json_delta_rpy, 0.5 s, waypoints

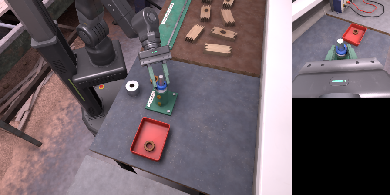R 284 -428 133, 0 -83 -56, -100 0 0, 37. Camera 182 -814 674, 5 53 -85, 97 -24 -9

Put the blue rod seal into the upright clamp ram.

{"arm": {"position": {"x": -0.6, "y": -0.2, "z": -1.4}, "rotation": {"roll": 1.1, "pitch": -0.4, "yaw": 0.0}, "grip": 0.59}}
